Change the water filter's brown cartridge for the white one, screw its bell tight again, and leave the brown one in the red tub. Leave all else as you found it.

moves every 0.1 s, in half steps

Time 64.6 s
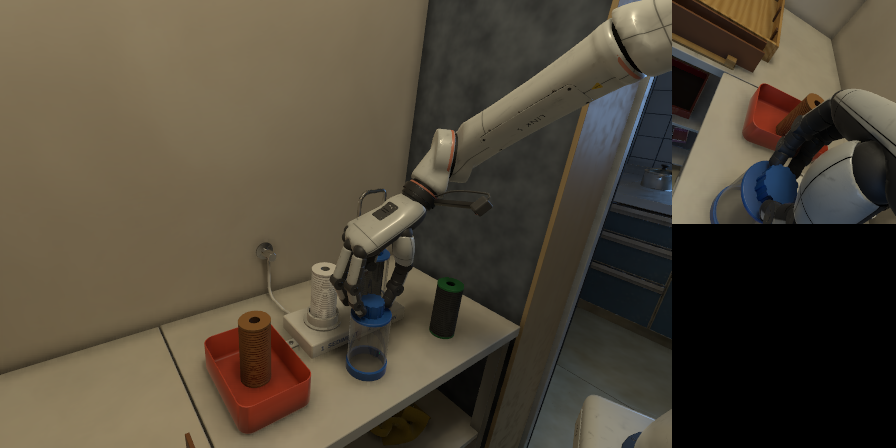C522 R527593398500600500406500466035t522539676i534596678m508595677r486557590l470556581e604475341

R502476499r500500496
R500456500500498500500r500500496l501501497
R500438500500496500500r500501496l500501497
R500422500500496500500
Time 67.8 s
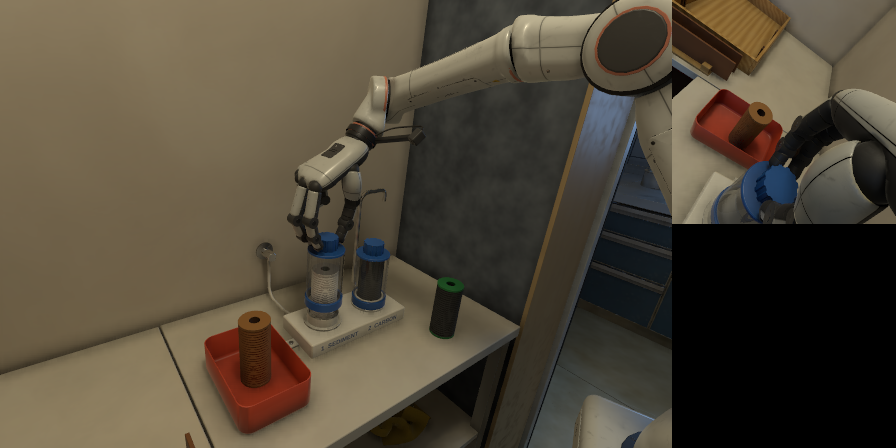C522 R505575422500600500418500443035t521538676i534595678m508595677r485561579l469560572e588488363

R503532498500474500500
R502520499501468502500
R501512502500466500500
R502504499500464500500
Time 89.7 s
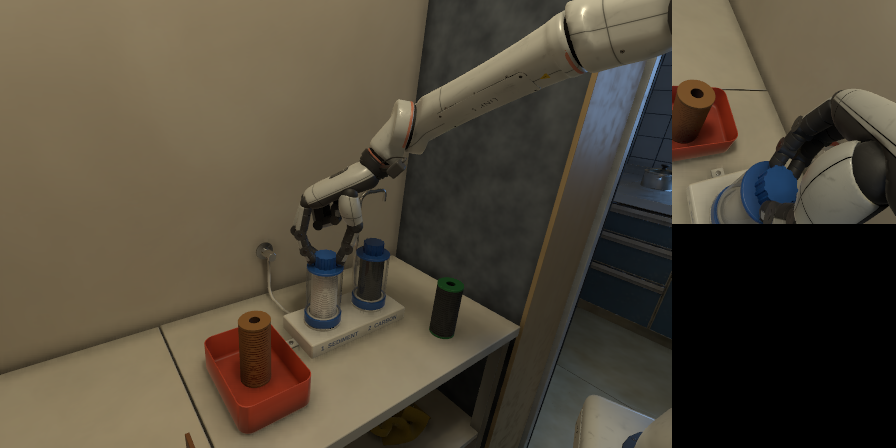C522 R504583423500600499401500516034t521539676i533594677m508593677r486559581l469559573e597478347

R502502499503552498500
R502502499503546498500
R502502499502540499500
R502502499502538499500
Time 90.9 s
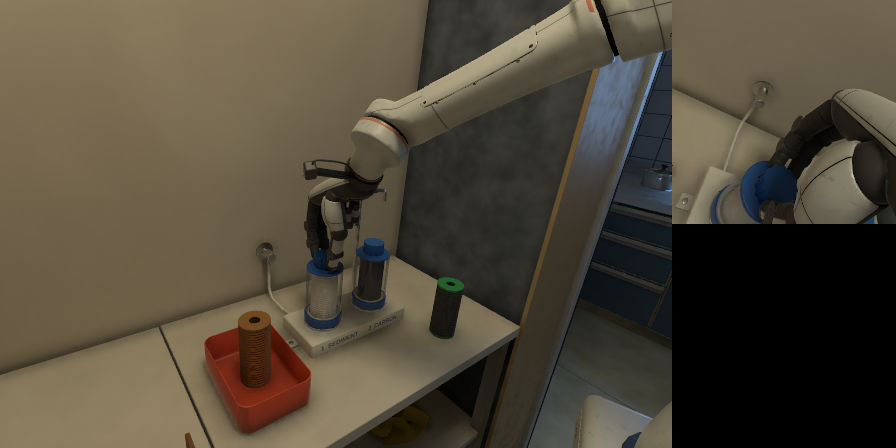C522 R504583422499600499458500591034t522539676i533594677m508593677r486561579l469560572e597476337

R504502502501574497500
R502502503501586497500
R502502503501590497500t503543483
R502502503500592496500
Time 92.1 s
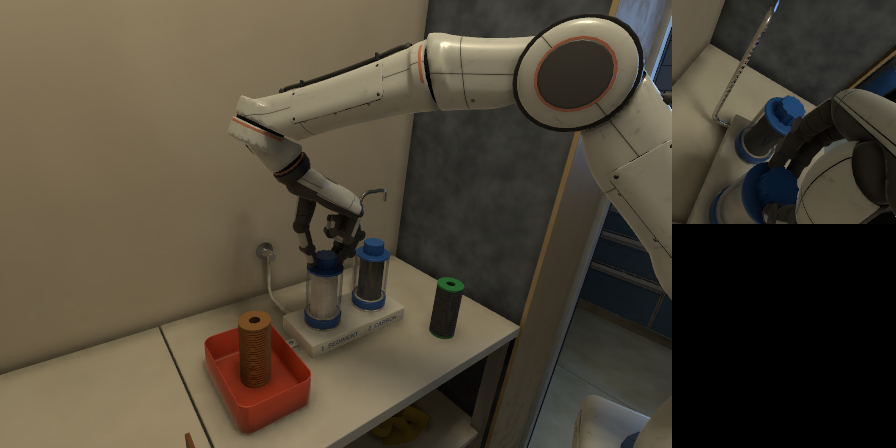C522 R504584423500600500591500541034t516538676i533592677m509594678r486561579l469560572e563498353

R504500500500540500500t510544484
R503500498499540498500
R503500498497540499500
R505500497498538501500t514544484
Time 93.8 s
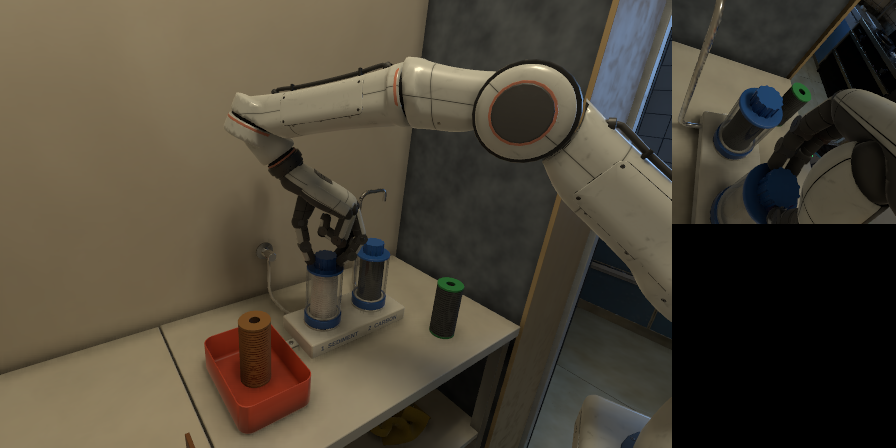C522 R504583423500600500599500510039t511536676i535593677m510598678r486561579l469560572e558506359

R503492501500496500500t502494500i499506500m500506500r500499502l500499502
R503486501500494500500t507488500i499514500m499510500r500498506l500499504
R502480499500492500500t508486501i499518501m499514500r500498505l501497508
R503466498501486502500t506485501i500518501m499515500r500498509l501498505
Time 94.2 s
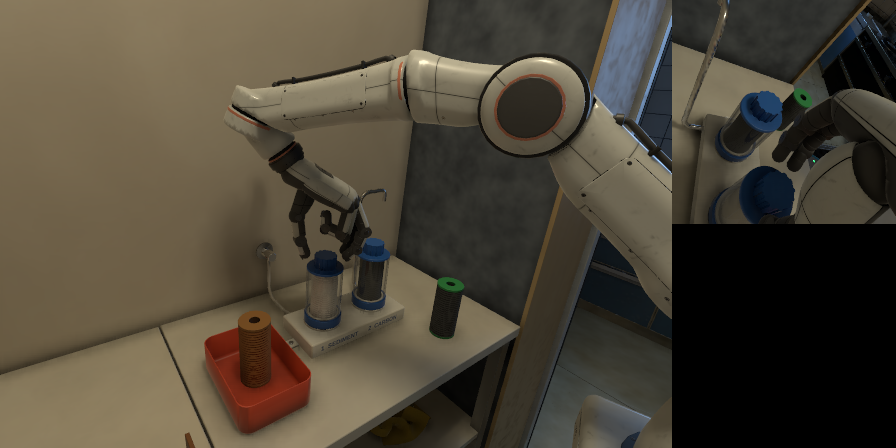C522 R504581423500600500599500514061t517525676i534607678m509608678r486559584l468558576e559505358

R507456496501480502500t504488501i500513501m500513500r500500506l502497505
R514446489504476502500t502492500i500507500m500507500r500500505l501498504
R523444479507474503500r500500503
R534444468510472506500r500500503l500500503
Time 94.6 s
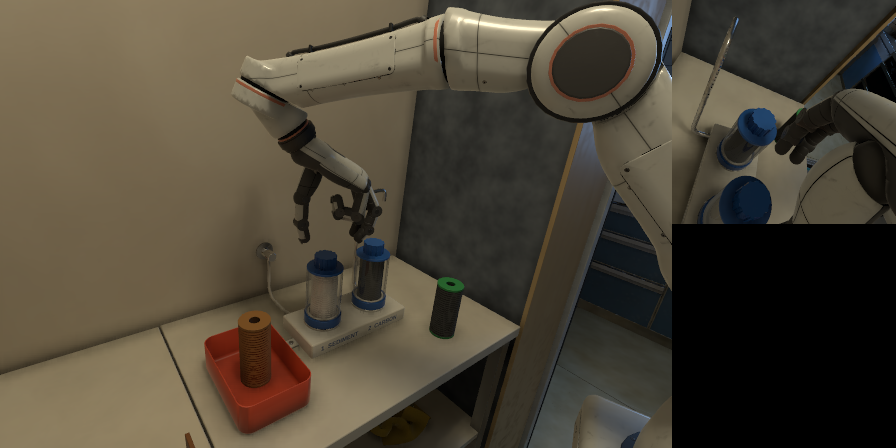C522 R506571421498600502595502531085t521513677i534619678m509620678r486558591l470555582e566494351

R545450462514470508500i500501500r500499502
R551456456515470510500r500499502
R554458454515472510500
R556460453514474508500
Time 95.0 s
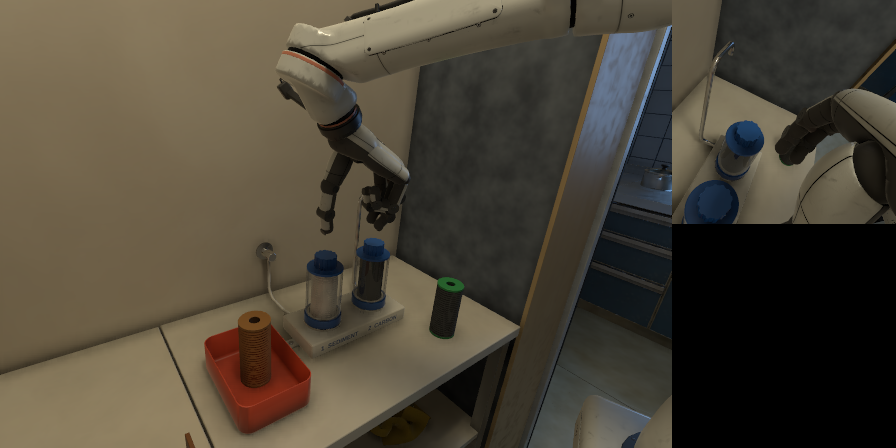C522 R517560411487598513584504555086t521513676i534620678m509620678r486557594l469555584e588478336

R557462452514474508500
R552466455514474508500
R546470463511478507500
R531478474508486505500
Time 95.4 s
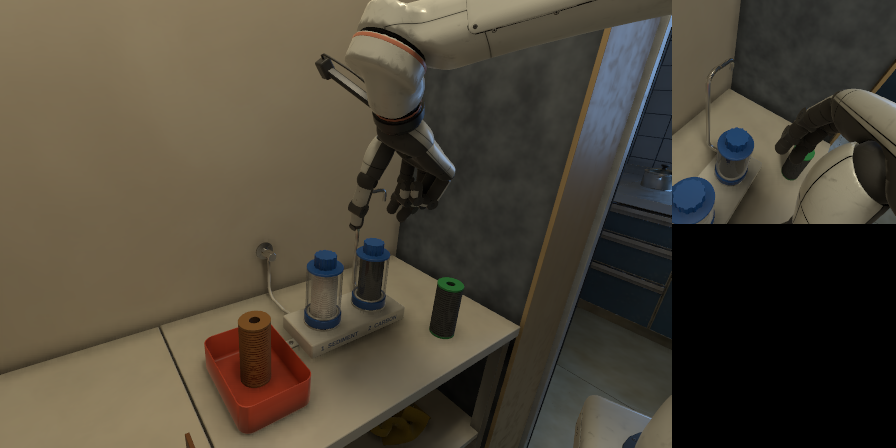C522 R527552403478595520572503569086t521513676i534620678m509620678r486557594l469555584e612472324

R521486485504492502500
R510494494502496499500
R505498497
R502500499500500500500
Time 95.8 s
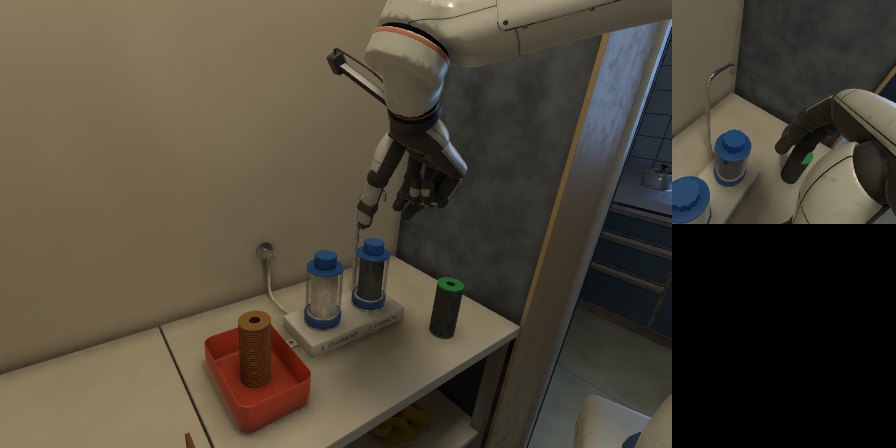C522 R529551401477595521570502572086t521513676i534620678m509620678r486557594l469555584e618472321

hold
hold
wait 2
R501498502
hold
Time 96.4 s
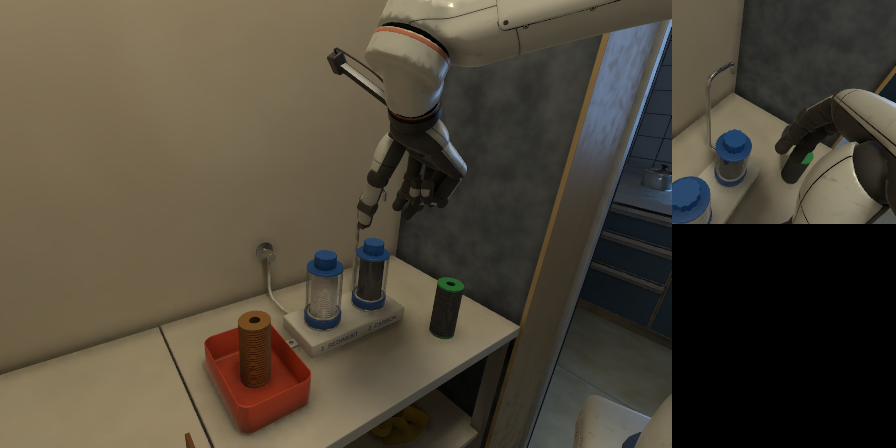C522 R529551401477595521570502572086t521513676i534620678m509620678r486557594l469555584e618472321

hold
hold
hold
hold
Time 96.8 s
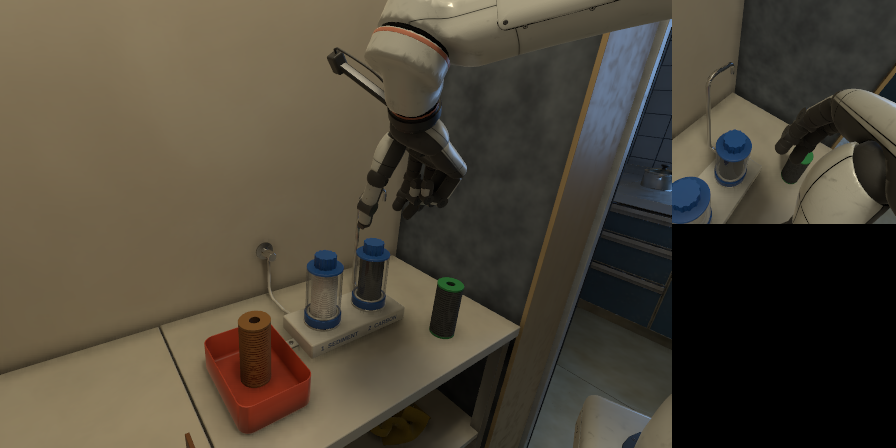C522 R529551401477595521570502572086t521513676i534620678m509620678r486557594l469555584e618472321

hold
hold
hold
hold
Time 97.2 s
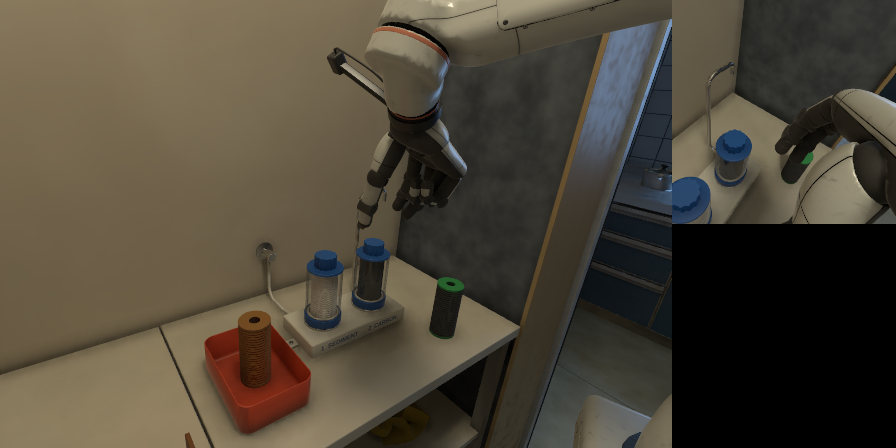C522 R529551401477595521570502572086t521513676i534620678m509620678r486557594l469555584e618472321

done
